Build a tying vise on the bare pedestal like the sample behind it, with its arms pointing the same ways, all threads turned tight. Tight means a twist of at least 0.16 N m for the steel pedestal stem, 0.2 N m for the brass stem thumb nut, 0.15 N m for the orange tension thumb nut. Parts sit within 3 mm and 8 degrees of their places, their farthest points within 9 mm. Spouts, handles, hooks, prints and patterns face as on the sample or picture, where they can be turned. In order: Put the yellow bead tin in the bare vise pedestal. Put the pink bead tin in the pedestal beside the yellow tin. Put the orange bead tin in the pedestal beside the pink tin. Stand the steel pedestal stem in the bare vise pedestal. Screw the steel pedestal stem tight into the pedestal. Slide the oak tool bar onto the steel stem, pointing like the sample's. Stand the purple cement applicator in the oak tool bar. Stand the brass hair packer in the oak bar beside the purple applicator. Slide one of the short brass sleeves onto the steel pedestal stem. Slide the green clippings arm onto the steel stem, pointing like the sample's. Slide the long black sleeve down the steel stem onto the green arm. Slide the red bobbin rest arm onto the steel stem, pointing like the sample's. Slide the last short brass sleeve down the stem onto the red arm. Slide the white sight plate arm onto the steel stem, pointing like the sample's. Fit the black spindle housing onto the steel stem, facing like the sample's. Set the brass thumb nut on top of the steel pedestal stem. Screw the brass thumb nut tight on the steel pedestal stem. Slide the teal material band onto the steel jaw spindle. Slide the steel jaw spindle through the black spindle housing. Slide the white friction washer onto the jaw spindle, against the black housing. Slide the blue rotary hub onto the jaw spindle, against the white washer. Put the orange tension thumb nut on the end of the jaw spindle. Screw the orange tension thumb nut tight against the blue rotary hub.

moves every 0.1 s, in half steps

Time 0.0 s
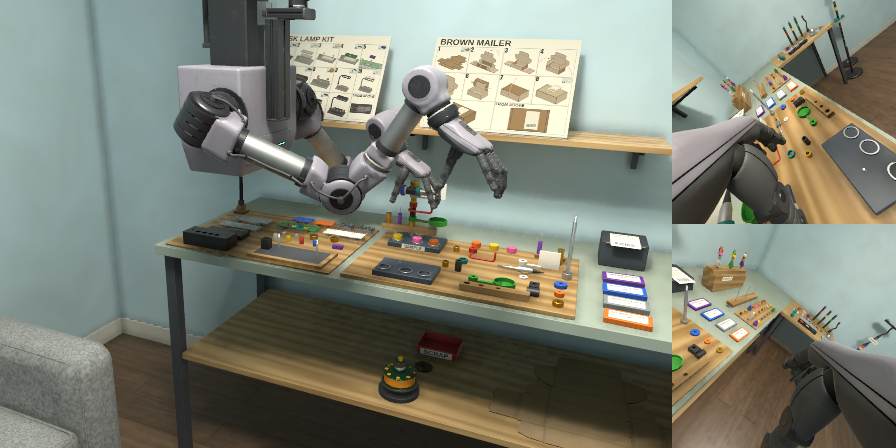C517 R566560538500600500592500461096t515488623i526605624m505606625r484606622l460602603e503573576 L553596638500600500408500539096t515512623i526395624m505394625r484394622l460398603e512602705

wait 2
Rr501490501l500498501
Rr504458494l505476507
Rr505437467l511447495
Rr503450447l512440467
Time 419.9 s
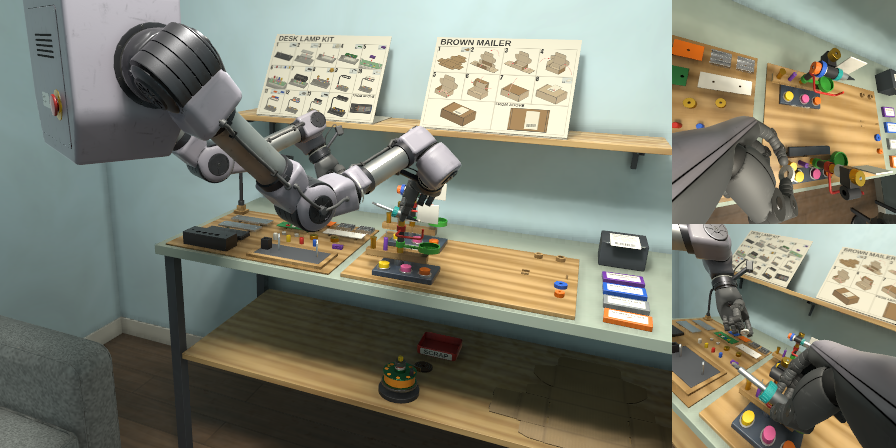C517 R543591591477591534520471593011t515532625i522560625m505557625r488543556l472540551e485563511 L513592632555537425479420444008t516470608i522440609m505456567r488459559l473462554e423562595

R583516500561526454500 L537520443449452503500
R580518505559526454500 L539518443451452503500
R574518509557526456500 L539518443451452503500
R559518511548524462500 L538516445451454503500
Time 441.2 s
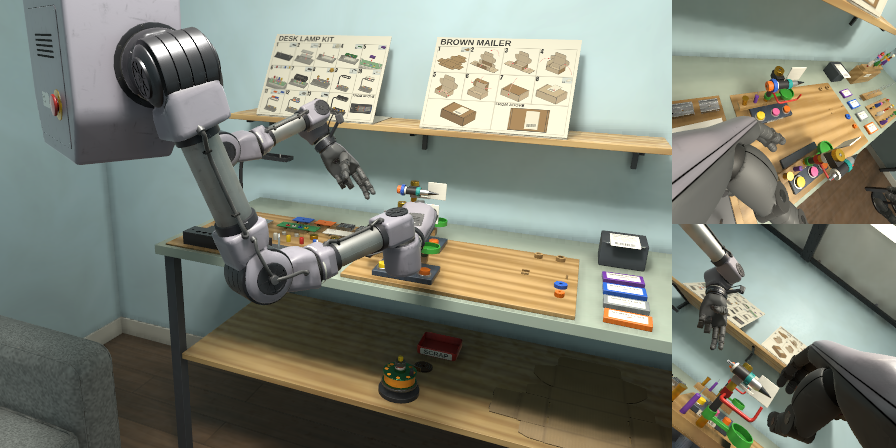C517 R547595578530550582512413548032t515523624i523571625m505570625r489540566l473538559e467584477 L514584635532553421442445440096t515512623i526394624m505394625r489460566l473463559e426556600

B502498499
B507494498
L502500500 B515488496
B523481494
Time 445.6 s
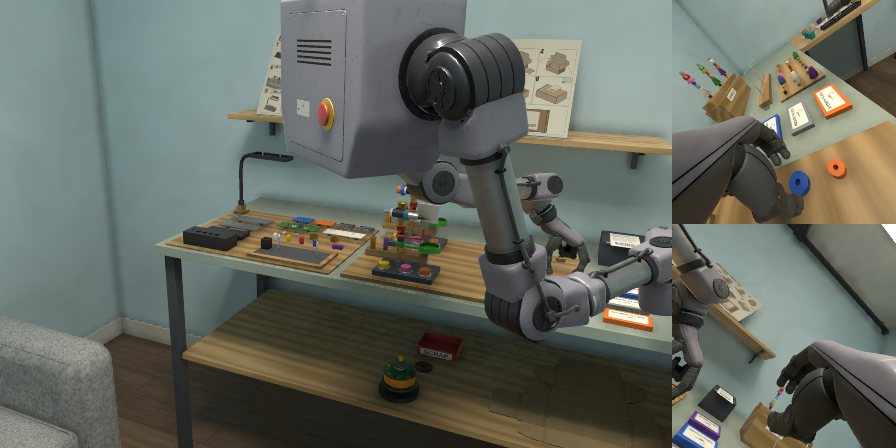C517 R666595537543550575521413545032t515523624i523571625m505570625r489540566l473538559e570584452 L643627592500600499402500520046t515483625i523422626m505423625r489460566l473463559e551563562

L500506498t500499500i500502500
Li500501500r500500501
hold
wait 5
L498500502
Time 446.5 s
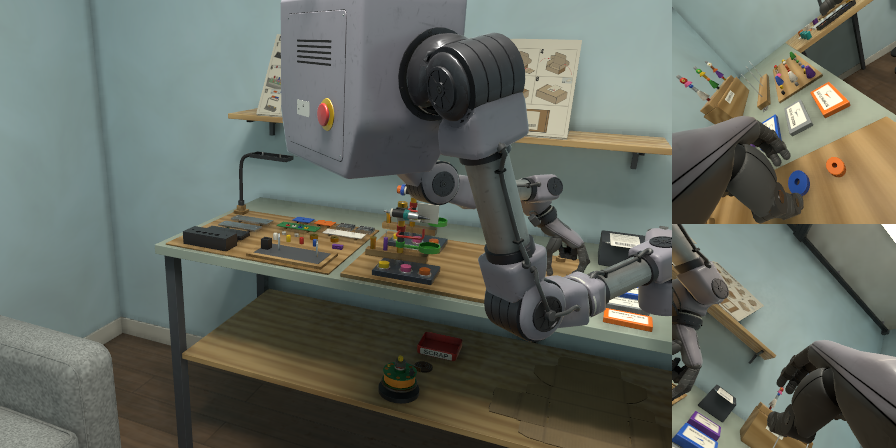C517 R666595537543550575521413545032t515523624i523571625m505570625r489540566l473538559e570584452 L643627592500600500402500521045t515483625i523423626m505423625r489460566l473463559e551564561

hold
hold
hold
L498512500
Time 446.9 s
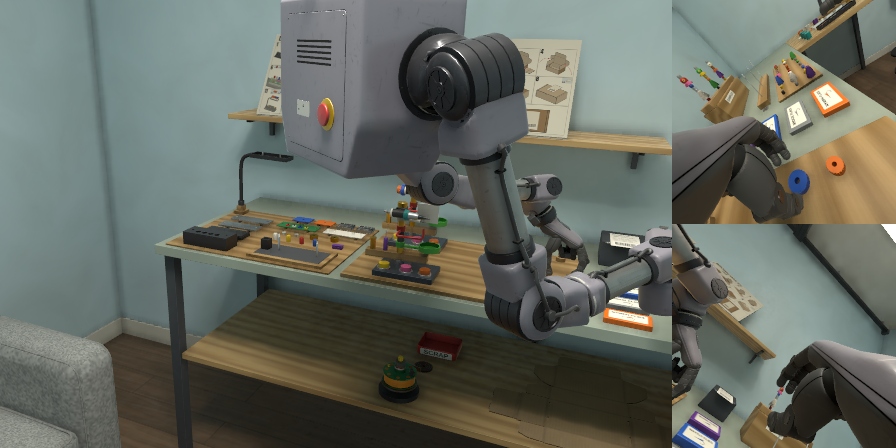C517 R666595537543550575521413545032t515523624i523571625m505570625r489540566l473538559e570584452 L643627593500600500402500521045t515483625i523423626m505423625r489460566l473463559e551564561

L496524499
L498526500
L500522498
L500518500
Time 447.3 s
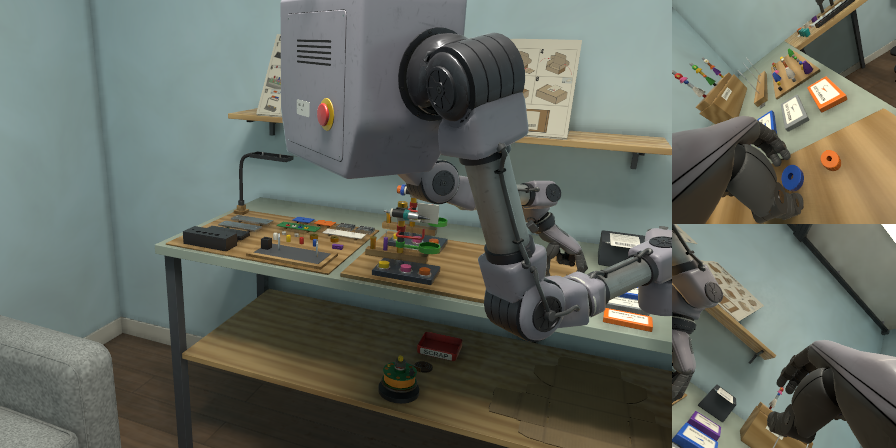C517 R666595537543550575521413545032t515523624i523571625m505570625r489540566l473538559e570584452 L642632592500600500402500521045t515483625i523423626m505423625r489460566l473463559e552563562

L500518500
L500512500
hold
hold
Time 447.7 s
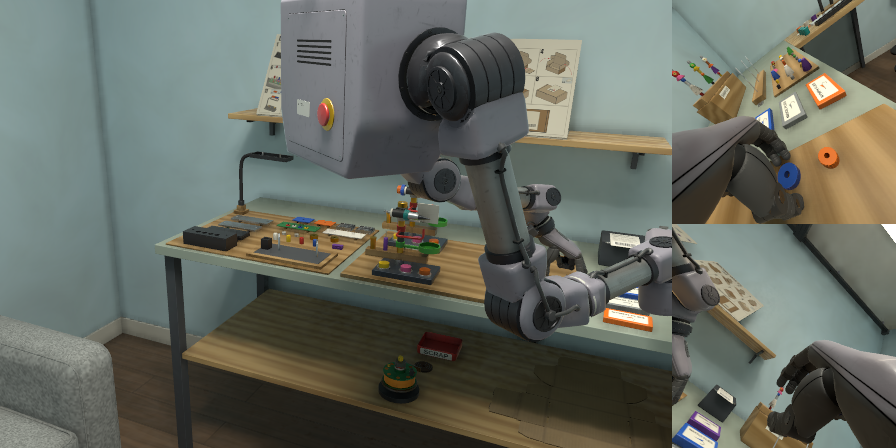C517 R666595537543550575521413545032t515523624i523571625m505570625r489540566l473538559e570584452 L642634592500600500402500521045t515484625i523424626m505423625r489460566l473463559e552562562

Lt499498500i500502500m500502500
Lt500495500i499506500m500505500
hold
Lt500494500i499506500m500505500
Lt500495500i499507500m500505500
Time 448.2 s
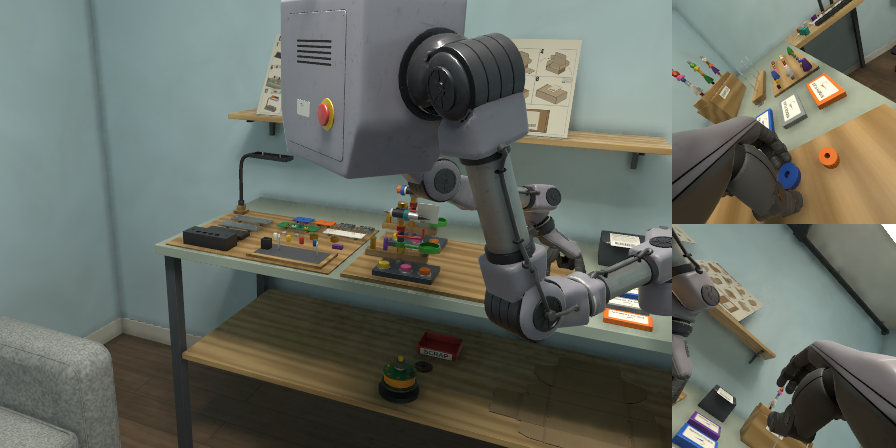C517 R666595537543550575521413545032t515523624i523571625m505570625r489540566l473538559e570584452 L643634592500600500402500521037t515481625i523429626m505429625r489460566l473463559e552562562

Lt500494499i499507499m500505500
Lt500494499i499508499m500505500
Lt500495500i499507500m500505500
Lt500501500i500501500m500505500
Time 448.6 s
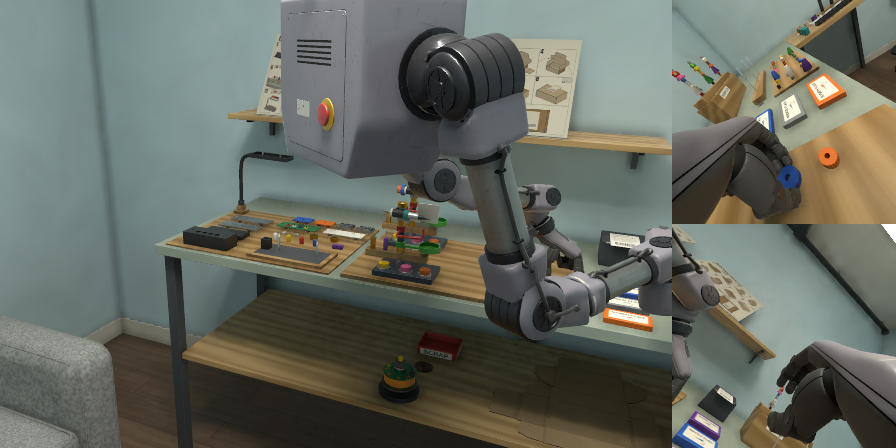C517 R666595537543550575521413545032t515523624i523571625m505570625r489540566l473538559e570584452 L643634592500600500402500521027t515477625i522435626m505435625r489460566l473463559e552562562

Lt500499500i500502500m500501500
Lt500494499i500503499m500501499r500500499
Lt501489498i500505499m500503499r500500497l500499498
Lt501486497i499507498m500505498l500500497
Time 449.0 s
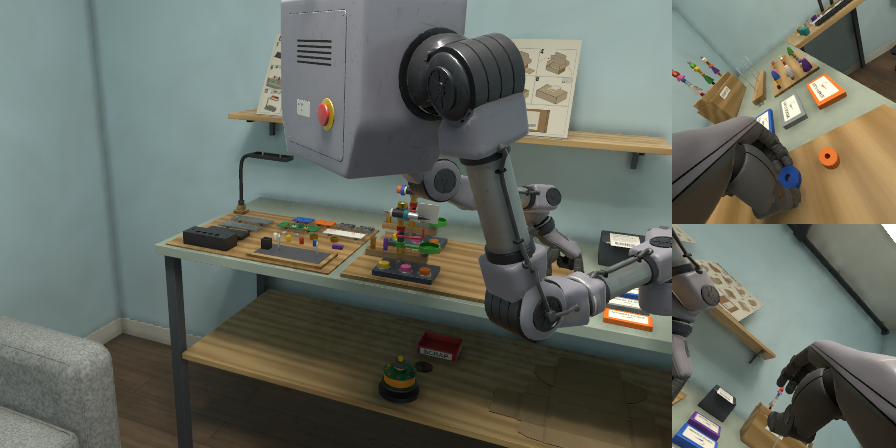C517 R666595537543550575521413545032t515523624i523571625m505570625r489540566l473538559e570584452 L643634592500600500402500521026t515476624i522435626m505435625r489460564l473462558e552562562

Lt501488497r500500497
Lt501487498i499508498m500506498r500500497l500500498
Lr500500497l500500498
Lr500500497l500500498
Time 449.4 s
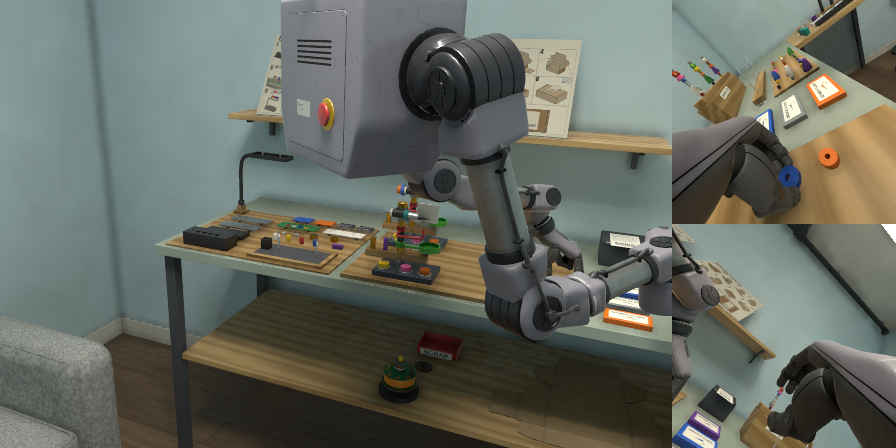C517 R666595537543550575521413545032t515523624i523571625m505570625r489540566l473538559e570584452 L643634592500600500402500521025t515475625i522435626m505436625r489460561l473462555e552562562

L496500499
L498486500t501488497r500499497l500499498
L500468500500498502500
L502442500489486506500
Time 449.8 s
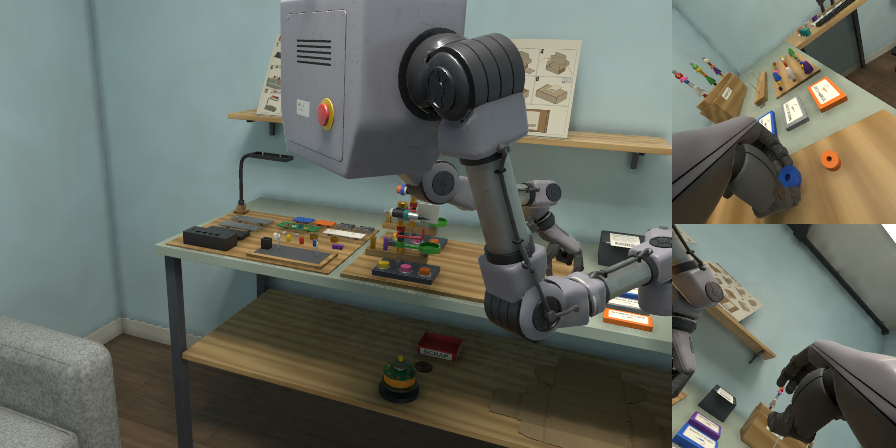C517 R666595537543550575521413545032t515523624i523571625m505570625r489540566l473538559e570584452 L642630592499600499402499519025t515476625i522436626m505436625r488459558l473462553e551563562

L502422500476474513500r500499498l500499498
L504404503463460519500
L504396503456452522500
L502390500454450524500
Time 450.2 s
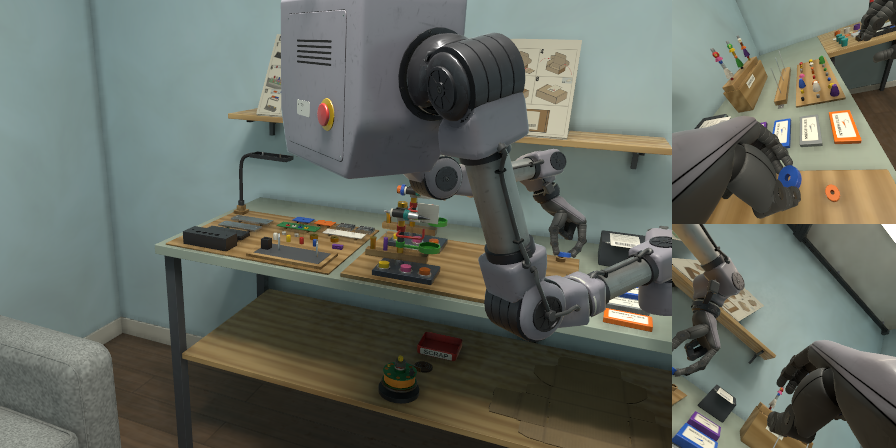C517 R666595537543550575520413545032t515523624i523571625m505570625r489540566l473538559e570584452 L642610591491595471401488492025t515476625i522436626m505436625r488458556l472461551e553561563

L500388500454450526500
L498388500454448526500
L498390500454448524500
L498394498454450524500
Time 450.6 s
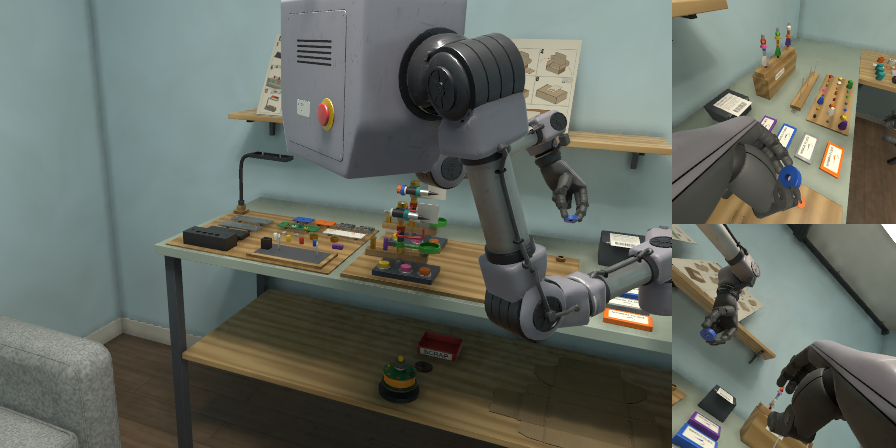C517 R666595537543550575521413545032t515523624i523571625m505570625r489540566l473538559e570584452 L642586590492579439414464465025t515476625i522436626m505436625r488458556l472461551e556556568

L498400498454450524500
L498420498459456520500
L496446497467466516500
L496474499480482509500
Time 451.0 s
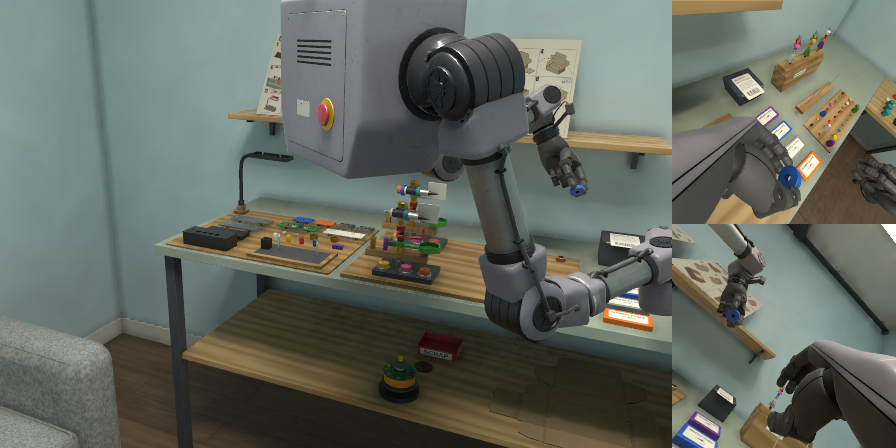C517 R666595537543550575521413545032t515523624i523571625m505570625r489540566l473538559e570584452 L642571588504560420432443454025t515476625i522436626m505436625r488458556l472461551e557553573

hold
hold
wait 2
B499501500
B495503504
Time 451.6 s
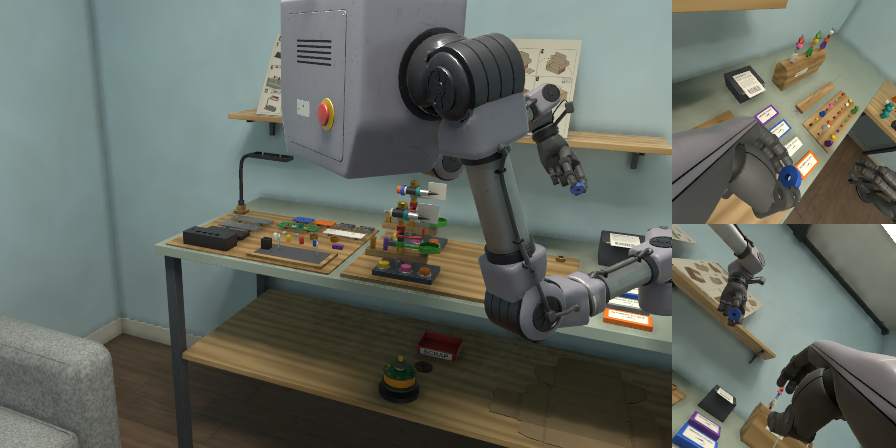C517 R666595537543550575520413545032t515523624i523571625m505570625r489540566l473538559e570584452 L642570589504559419432442455025t515476625i522436626m505436625r488458556l472461551e557552573

L500500500 B486508511
B475514519
B465520526
B457525532
